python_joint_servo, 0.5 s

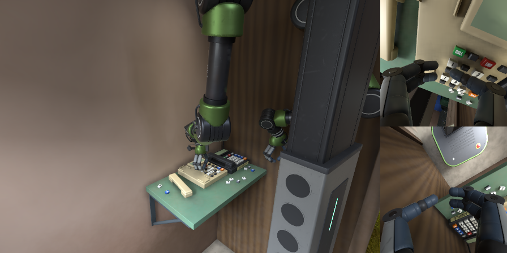R joints -18 -42 119 -31 -103 -51, 154 -255 928, 0 0 -100, 36 93 0, 18, tips 0 -18 130, 12 17 131, -12 17 130. L joints -26 4 73 29 -63 131, 407 7 853, -22 11 -97, 35 -92 -19, 20, tips 0 19 129, 12 -17 131, -12 -18 131. Torso joints 826. Base. Camera -318 615 1392, 77 -56 -30, -59 -81 0
right.servo_j([-0.316, -0.729, 2.080, -0.537, -1.805, -0.892])
right.gripper.move(0.018)
right.move_thumb(0.000, -0.018, 0.130)
right.move_index(0.012, 0.017, 0.131)
right.move_middle(-0.012, 0.017, 0.130)
left.servo_j([-0.457, 0.077, 1.266, 0.507, -1.094, 2.287])
left.gripper.move(0.020)
left.move_thumb(0.000, 0.019, 0.129)
left.move_index(0.012, -0.017, 0.131)
left.move_middle(-0.012, -0.018, 0.131)
torso.move(0.826)
base.move(0.000, 0.000, 0.000)

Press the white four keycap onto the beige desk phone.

right.move_thumb(0.000, -0.019, 0.130)
right.move_middle(-0.012, 0.017, 0.131)
left.servo_j([-0.682, -0.008, 1.392, 0.550, -1.042, 2.339])
left.gripper.move(0.030)
left.move_thumb(0.000, 0.024, 0.129)
left.move_index(0.012, -0.023, 0.130)
left.move_middle(-0.012, -0.023, 0.131)
